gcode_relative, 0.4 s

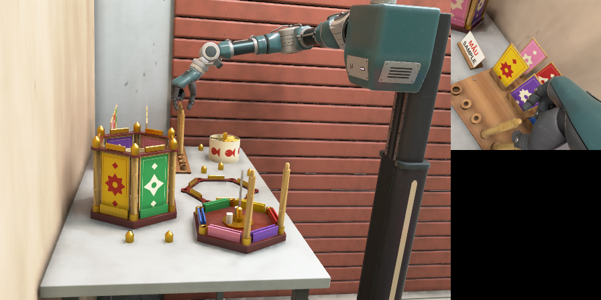R 550 -431 194, 1 -1 -100, 92 40 1, 22, tips 15 21 124, 15 72 126, 7 44 74, -10 41 66, -22 39 60. Base. Camera 666 1198 514, -17 -95 -28, -99 15 7

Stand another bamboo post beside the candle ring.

G91 G1 X1.2 Y-0.2 Z-14.9 A0.2 B0.3 C0.0 S13.5
M100 (thumb) 0.9 5.1 1.0
M100 (index) 1.0 -6.0 0.7
